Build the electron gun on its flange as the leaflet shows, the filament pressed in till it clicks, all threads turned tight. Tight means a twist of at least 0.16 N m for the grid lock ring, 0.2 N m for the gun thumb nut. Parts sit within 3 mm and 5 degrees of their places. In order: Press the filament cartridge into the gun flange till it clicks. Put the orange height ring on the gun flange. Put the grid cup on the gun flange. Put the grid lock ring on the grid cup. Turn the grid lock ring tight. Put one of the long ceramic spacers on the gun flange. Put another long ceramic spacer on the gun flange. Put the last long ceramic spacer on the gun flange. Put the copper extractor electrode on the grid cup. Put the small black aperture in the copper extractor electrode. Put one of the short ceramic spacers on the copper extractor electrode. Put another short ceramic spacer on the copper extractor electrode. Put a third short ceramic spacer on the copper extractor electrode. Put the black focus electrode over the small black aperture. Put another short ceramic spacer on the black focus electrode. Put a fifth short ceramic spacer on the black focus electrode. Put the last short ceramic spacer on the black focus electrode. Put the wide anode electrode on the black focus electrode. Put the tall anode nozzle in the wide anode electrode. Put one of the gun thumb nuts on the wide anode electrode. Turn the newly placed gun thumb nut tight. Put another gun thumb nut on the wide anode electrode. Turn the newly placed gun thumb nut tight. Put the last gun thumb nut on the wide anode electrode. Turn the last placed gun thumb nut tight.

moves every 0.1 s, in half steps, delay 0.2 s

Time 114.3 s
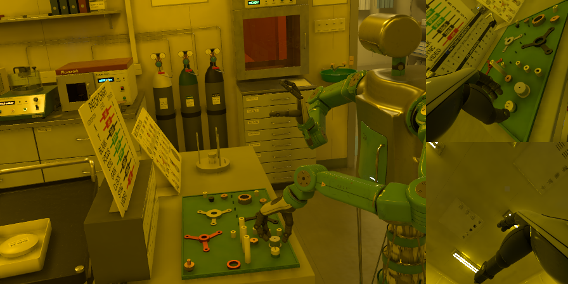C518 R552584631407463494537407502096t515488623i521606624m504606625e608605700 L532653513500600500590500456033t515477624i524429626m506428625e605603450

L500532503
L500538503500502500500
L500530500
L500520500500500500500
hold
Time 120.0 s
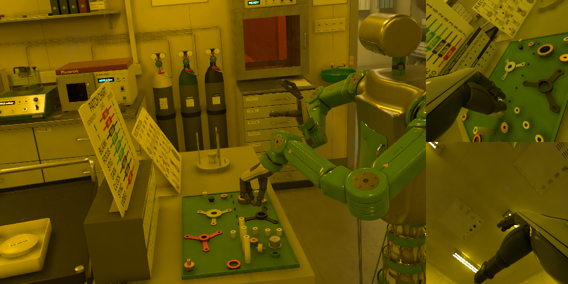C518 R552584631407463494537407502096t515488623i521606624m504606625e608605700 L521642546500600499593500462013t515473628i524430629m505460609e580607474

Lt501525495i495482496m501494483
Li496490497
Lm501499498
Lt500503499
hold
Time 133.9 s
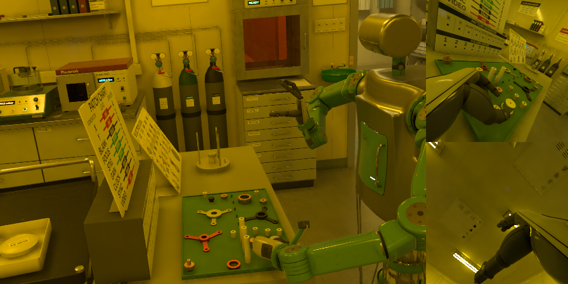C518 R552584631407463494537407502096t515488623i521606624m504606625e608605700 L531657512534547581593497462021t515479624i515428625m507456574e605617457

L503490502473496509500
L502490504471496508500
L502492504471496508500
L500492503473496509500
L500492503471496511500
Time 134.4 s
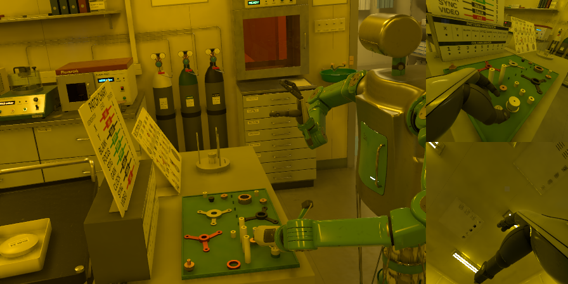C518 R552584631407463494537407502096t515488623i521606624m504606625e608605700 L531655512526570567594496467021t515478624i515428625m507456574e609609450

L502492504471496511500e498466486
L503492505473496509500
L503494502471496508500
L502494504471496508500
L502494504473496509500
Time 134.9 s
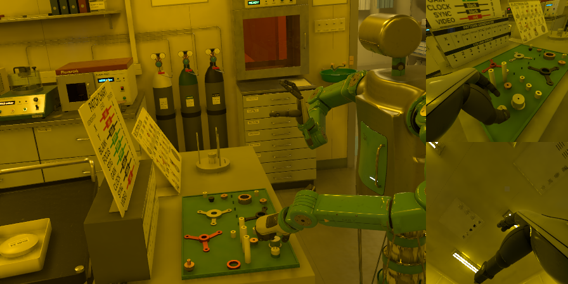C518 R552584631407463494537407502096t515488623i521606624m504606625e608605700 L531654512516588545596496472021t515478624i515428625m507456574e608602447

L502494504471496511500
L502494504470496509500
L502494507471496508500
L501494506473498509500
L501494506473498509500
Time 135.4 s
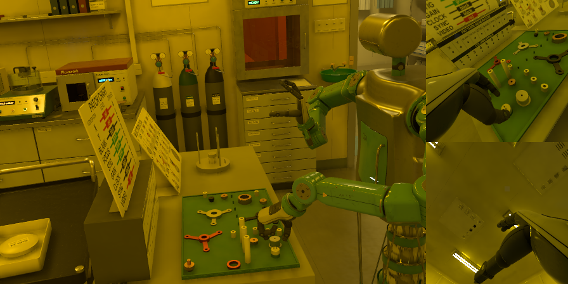C518 R552584631407463494537407502096t515488623i521606624m504606625e608605700 L531653513508597523597497477021t515478624i515428625m507456574e606600448

L502496504474496507500
L502496504479496507500
L500496503486498504500
hold
L500500500
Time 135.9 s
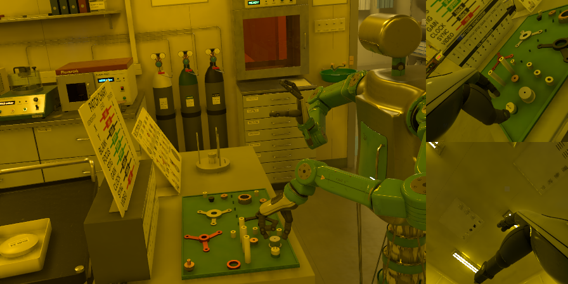C518 R552584631407463494537407502096t515488623i521606624m504606625e608605700 L531652513501600502598500480021t515478624i515428625m507456574e602601451

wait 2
Lt500501500i500498500m499500501
Lt500508502i501490502m499499512
Lt500520502i503479502m498487534
Lt500528499i504476500m498456547
Lt500525497i506479497m500443537
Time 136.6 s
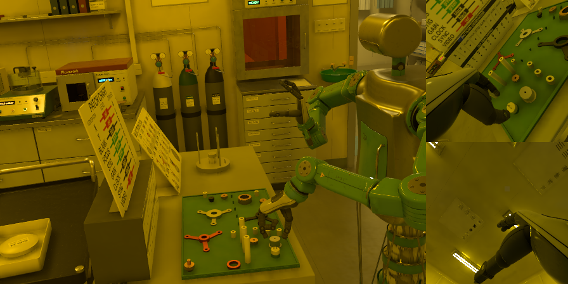C518 R552584631407463494537407502096t515488623i521606624m504606625e608605700 L531651513500600500598500480030t515483626i516421627m506457582e601602451

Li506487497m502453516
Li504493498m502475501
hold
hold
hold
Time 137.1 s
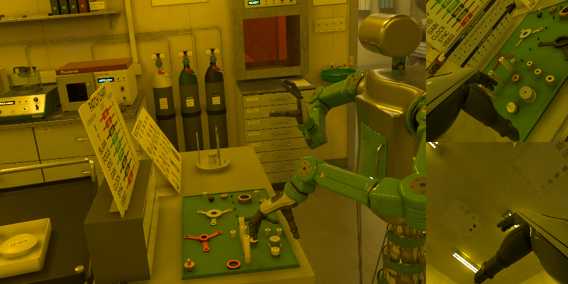C518 R552584631407463494537407502096t515488623i521606624m504606625e608605700 L531651513500600500598500480096t515512623i524395624m506396626e601602451

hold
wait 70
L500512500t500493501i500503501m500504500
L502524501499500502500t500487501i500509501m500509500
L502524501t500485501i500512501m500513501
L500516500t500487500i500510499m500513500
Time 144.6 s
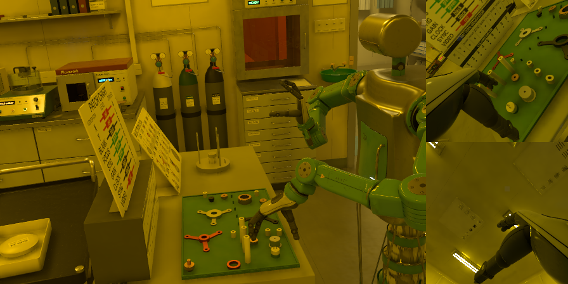C518 R552584631407463494536407502096t515488623i521606624m504606625e608605700 L531655513500600500598500480086t515503624i524402626m506400625e602603451

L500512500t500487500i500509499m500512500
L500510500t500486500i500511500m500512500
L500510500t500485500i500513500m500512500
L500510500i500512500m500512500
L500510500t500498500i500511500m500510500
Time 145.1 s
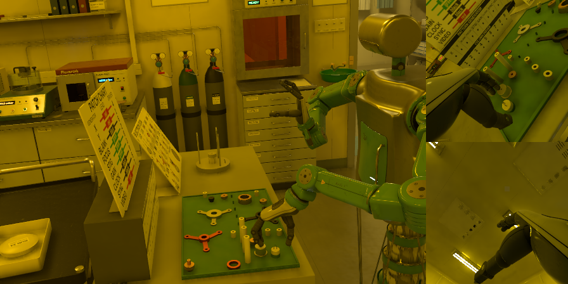C518 R552584631407463494536407502096t515488623i521606624m504606625e608605700 L531657513500600500598500480051t515484624i524418625m506418625e602604452

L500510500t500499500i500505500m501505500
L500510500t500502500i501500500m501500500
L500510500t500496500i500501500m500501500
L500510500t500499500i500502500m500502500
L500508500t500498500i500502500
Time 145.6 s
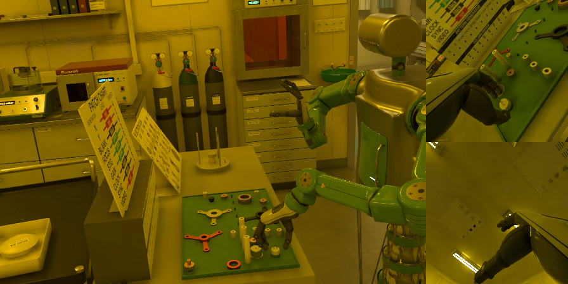C518 R552584631407463494537407502096t515488623i521606624m504606625e608605700 L531660513500600499598500480037t515479624i524427625m506427625e602605452

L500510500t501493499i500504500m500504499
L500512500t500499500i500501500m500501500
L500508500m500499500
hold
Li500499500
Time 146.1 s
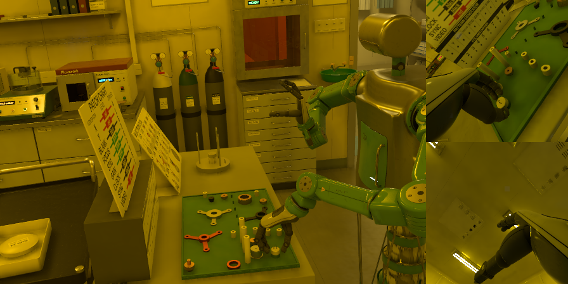C518 R552584631407463494537407502096t515488623i521606624m504606625e608605700 L531662513499600500598500480031t515476624i524430625m506431625e602606452

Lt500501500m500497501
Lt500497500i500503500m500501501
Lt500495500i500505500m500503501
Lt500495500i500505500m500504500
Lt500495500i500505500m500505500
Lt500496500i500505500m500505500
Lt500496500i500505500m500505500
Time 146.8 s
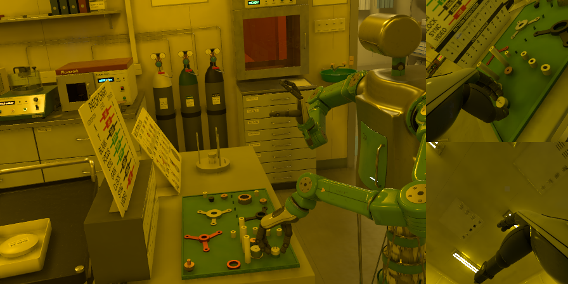C518 R552584631407463494536407502096t515488623i521606624m504606625e608605700 L531663513500600500598500480023t515472624i524434625m506434625e602606452

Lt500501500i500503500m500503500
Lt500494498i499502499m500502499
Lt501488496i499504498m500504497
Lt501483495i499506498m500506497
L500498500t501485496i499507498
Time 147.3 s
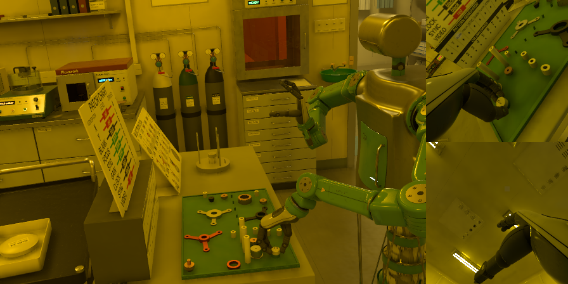C518 R552584631407463494537407502096t515488623i521606624m504606625e608605700 L531663513500600500598500480018t515470624i524437625m506437625e602606452

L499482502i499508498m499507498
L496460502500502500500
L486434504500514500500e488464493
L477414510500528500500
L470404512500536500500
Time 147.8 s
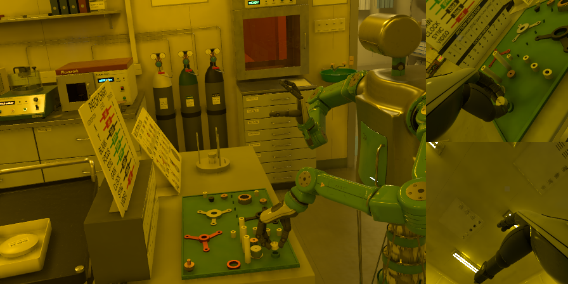C518 R552584631407463494537407502096t515488623i521606624m504606625e608605700 L530655514500600500597500476016t515469624i524438625m506438625e601603452

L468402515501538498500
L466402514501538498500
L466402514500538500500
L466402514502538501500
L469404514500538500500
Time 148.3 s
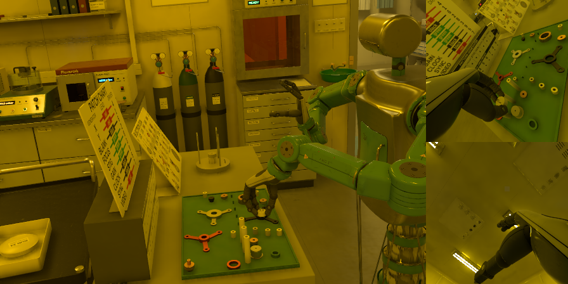C518 R552584631407463494537407502096t515488623i521606624m504606625e608605700 L522629517500600500583500445016t515469624i524438625m506438625e593592454

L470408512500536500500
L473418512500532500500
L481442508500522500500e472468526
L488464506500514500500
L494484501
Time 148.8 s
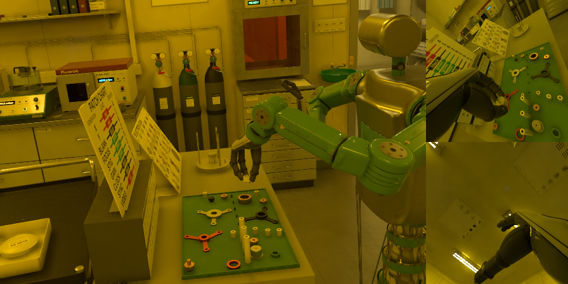C518 R552584631407463494536407502096t515488623i521606624m504606625e608605700 L514606520500600500562500422016t515469624i524438625m506438625e583583462

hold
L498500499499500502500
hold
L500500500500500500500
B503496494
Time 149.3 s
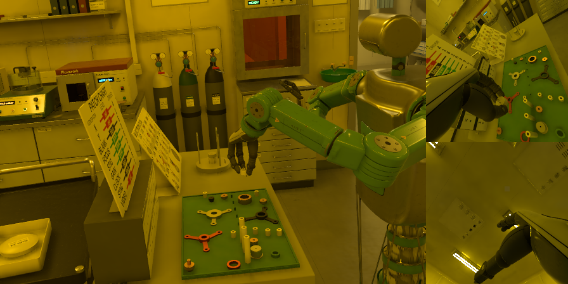C518 R552584631407463494536407502096t515488623i521606624m504606625e608605700 L513604520499600500561500421016t515469624i524438625m506438625e582582463

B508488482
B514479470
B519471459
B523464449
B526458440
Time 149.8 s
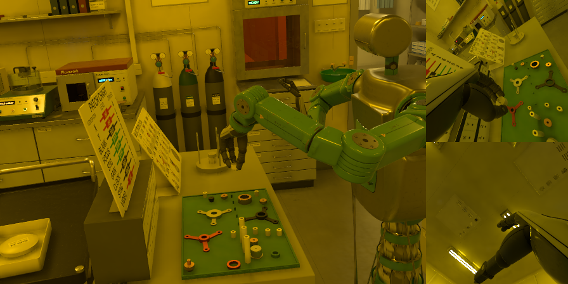C518 R551584647407463502536407499096t515488623i521606624m504606625e613605711 L503604540500600500554500416016t515469624i524438625m506438625e567582478

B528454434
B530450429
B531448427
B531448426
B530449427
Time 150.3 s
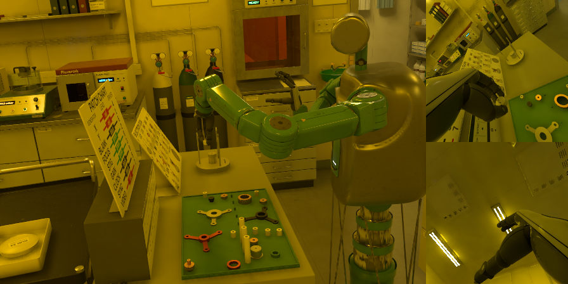C518 R559584702411464529535407489096t515488623i521606624m504606625e634605743 L483604613500600500527500404016t515469624i524438625m506438625e529582529

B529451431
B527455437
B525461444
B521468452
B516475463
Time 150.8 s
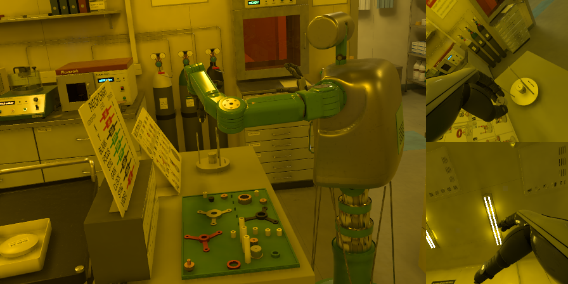C518 R577584743420464548531407481096t515488623i521606624m504606625e662605767 L482604674500600500505500400016t515469624i524438625m506438625e506582588

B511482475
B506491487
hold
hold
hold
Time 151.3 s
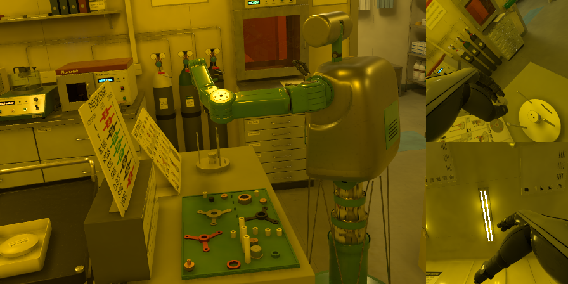C518 R586584756425463555530407479096t515488623i521606624m504606625e673605774 L485604696500600500496500400016t515469624i524438625m506438625e501582608

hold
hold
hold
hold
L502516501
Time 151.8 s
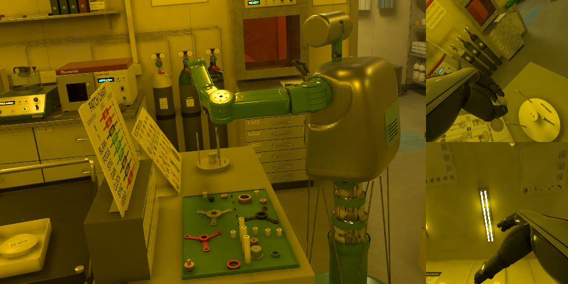C518 R585584755425463555530407478096t515488623i521606624m504606625e673605773 L485604695500600500496500400016t515469624i524438625m506438625e502582607

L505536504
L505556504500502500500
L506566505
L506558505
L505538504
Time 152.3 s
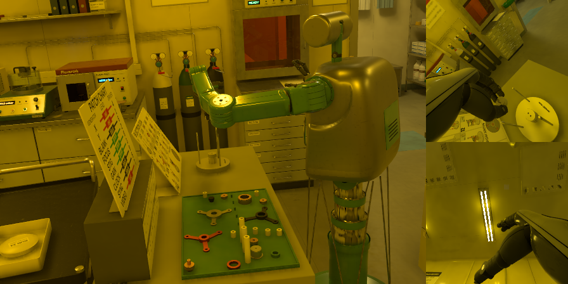C518 R585584755425463555530407479096t515488623i521606624m504606625e673605773 L486615696500600500496500400016t515469624i524438625m506438625e502587606

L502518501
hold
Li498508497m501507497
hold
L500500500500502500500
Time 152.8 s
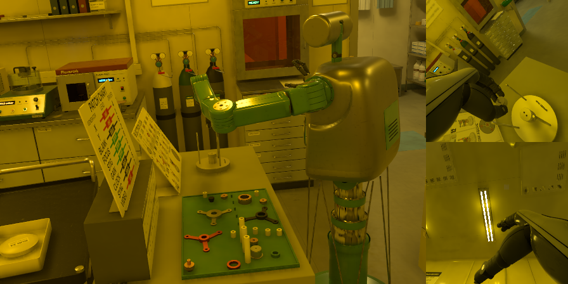C518 R585584755425463555530407479096t515488623i521606624m504606625e673605773 L487620696500600500496500400016t515469624i524438625m506438625e502590606

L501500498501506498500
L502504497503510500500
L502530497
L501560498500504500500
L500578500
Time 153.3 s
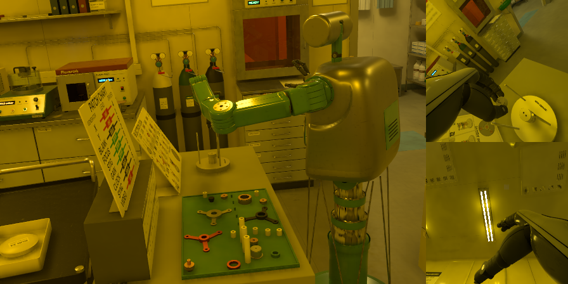C518 R585584755425463555530407479096t515488623i521606624m504606625e673605773 L487623696500600502491502400016t515469624i524438625m507438625e503591605

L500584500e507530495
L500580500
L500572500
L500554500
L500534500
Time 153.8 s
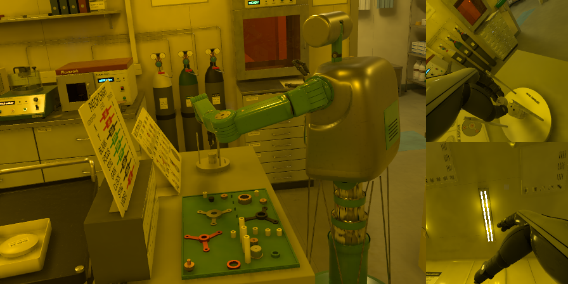C518 R585584755425463555530407479096t515488623i521606624m504606625e673605773 L487643696500600501490501401016t515469624i524438625m507438625e504600604

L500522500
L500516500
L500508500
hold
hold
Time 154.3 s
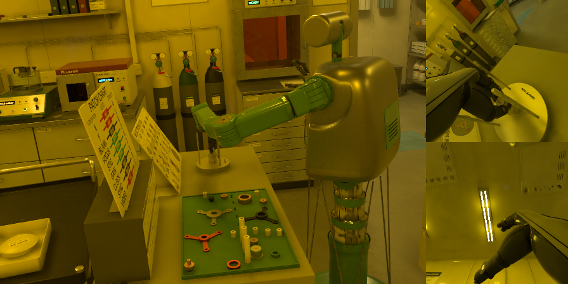C518 R585584755425463555530407479096t515488623i521606624m504606625e673605773 L487649696500600501490501401016t515469624i524438625m507438625e505602604

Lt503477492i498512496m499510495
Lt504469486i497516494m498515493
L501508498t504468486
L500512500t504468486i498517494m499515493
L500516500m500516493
